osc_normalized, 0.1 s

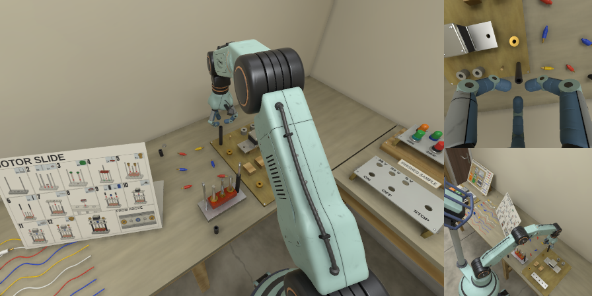R 588 -187 128, -1 0 -100, 64 77 -1, 26, tips 0 -21 133, 19 10 132, -18 11 132. Base. Camera 39 167 696, 56 -37 -74, -55 -84 0

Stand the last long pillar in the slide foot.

[0.000, 0.004, -0.044, 0.000, 0.000, 0.000, 0.63, 0.000, 0.000, 0.000, 0.000, 0.000, 0.000, 0.000, 0.000, 0.000, 0.000, 0.000, 0.000]
